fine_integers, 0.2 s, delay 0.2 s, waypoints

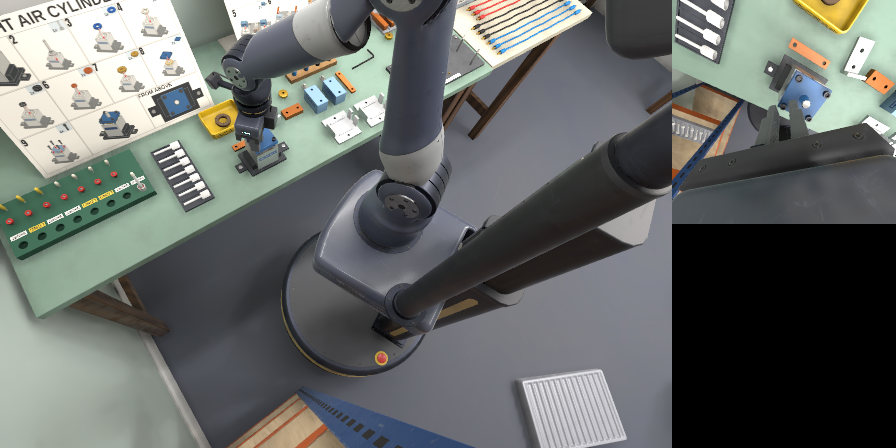R 401 26 910, 1 0 -100, 37 -93 0, 17. Base. Camera 75 399 1608, 10 -40 -91, -85 -51 13
40111,2627,90992,30816,5975,95,1661,0,0,0

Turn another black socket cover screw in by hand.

40074,2672,89746,30866,5827,53,1661,-12,17,7
